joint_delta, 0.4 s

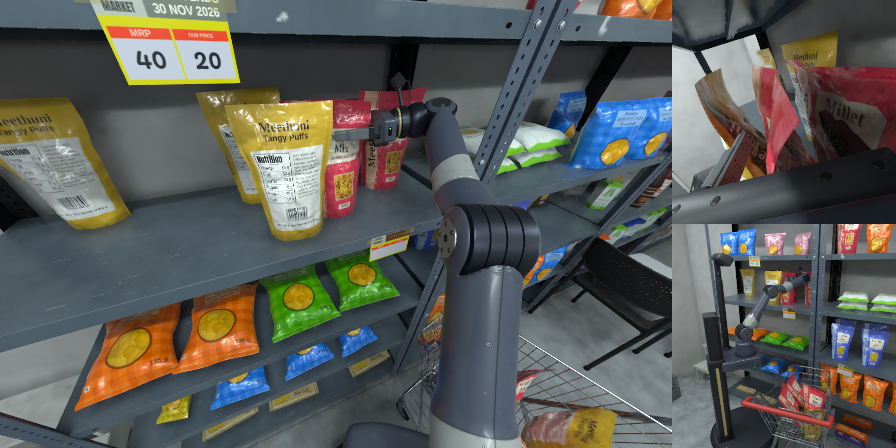R joints -8 45 26 86 97 -71, 567 294 1468, -23 97 -11, 97 23 0, 82. Torso joints 577. Base. Head 13 38. Camera 26 174 1616, 77 18 -61, 23 -97 0

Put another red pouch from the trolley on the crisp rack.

R538433611481442458500 B500500500 E499500
